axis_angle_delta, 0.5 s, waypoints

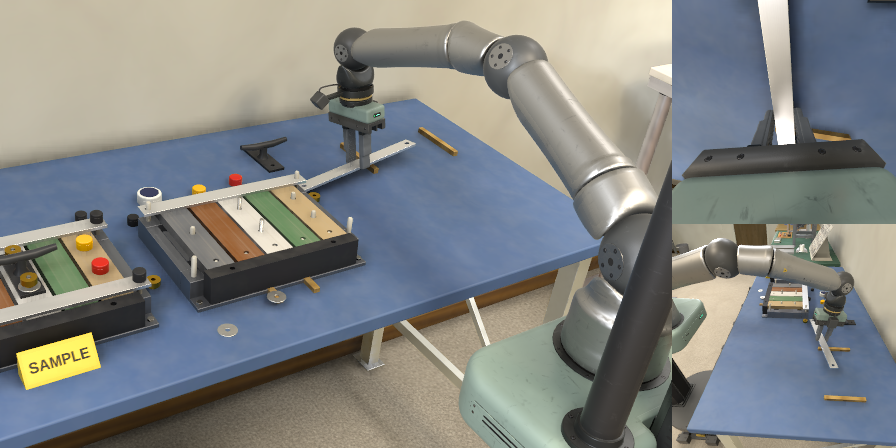R 708 -28 811, -15 -8 -98, 97 16 -16, 28. Base. Camera -492 926 1592, 68 -52 -52, -55 -83 11

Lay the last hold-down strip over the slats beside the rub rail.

position: -5.2 0.6 7.6; rotation: 0.25 -0.73 -0.64 3.3; gripper: 1.4
